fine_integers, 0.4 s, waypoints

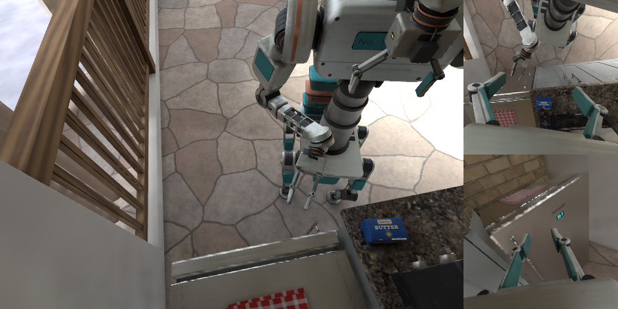R 499 -204 815, 93 -28 -24, -32 -94 -14, 50. L 338 -59 1204, 0 0 -100, 0 100 0, 144. Camera 826 -338 1663, -50 -14 -85, -14 99 -7
49901,-20359,81529,23510,-5265,18728,4963,33767,-5866,120414,29,-31410,26,14400

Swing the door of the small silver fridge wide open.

48440,-15397,77567,24364,-218,20116,4961,33771,-5872,120411,28,-31409,20,14400
